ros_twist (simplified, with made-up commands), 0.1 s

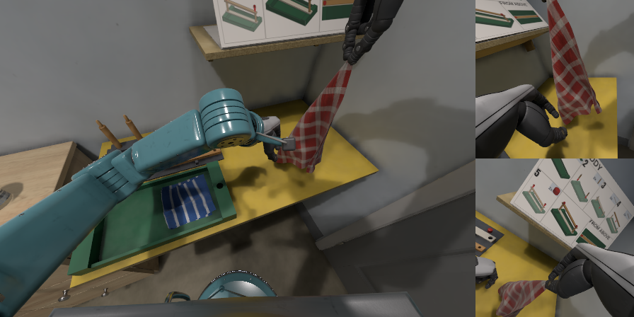R 491 -213 371, 0 0 -100, 100 6 0, 0, tips 15 40 124, 16 55 125, 6 45 66. L 452 -112 159, -7 -36 -93, -93 36 -7, 11, tips 15 -28 124, 15 -66 125, 6 -43 74. Base. Head -2 52. Camera 185 -3 476, 62 -2 -79, -4 -100 0

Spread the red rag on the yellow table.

right_twist: {linear: {x: 0.000, y: 0.000, z: 0.000}, angular: {x: 0.00, y: 0.00, z: 0.00}}
right_gripper: {position: 0.000}
right_thumb: {thumb_x: 0.000, thumb_y: 0.000, thumb_z: 0.000}
right_index: {index_x: 0.000, index_y: 0.000, index_z: 0.000}
right_middle: {middle_x: 0.000, middle_y: 0.000, middle_z: 0.000}
left_twist: {linear: {x: -0.043, y: -0.072, z: -0.037}, angular: {x: -0.32, y: 0.17, z: 0.61}}
left_gripper: {position: 0.012}
left_thumb: {thumb_x: 0.000, thumb_y: 0.000, thumb_z: 0.000}
left_index: {index_x: 0.000, index_y: 0.000, index_z: 0.000}
left_middle: {middle_x: 0.000, middle_y: 0.000, middle_z: 0.000}
cmd_vel: {linear: {x: 0.000, y: 0.000}, angular: {z: 0.00}}
head: {pan: 0.00, tilt: 0.00}
